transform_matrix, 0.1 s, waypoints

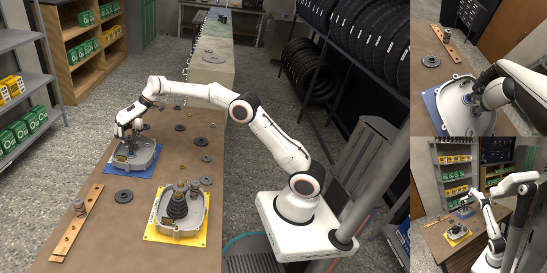R 743 -358 107, 1 6 -100, 96 29 2, 9, tips 22 51 176, 34 82 178, 9 80 178, -15 61 80, -32 59 72. Base. Camera 612 631 839, -18 -80 -57, -98 15 10
matrix: -0.291 0.957 0.006 0.743 0.955 0.290 0.060 -0.358 0.056 0.023 -0.998 0.107; gripper: 0.009; thumb: 0.022 0.051 0.176; index: 0.034 0.082 0.178; middle: 0.009 0.080 0.178; ring: -0.015 0.061 0.080; little: -0.032 0.059 0.072
base: 0.000 0.000 0.000

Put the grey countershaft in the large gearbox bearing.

matrix: -0.291 0.957 0.008 0.743 0.955 0.290 0.058 -0.358 0.053 0.025 -0.998 0.107; gripper: 0.012; thumb: 0.022 0.049 0.176; index: 0.034 0.084 0.178; middle: 0.009 0.082 0.178; ring: -0.015 0.062 0.079; little: -0.031 0.059 0.072
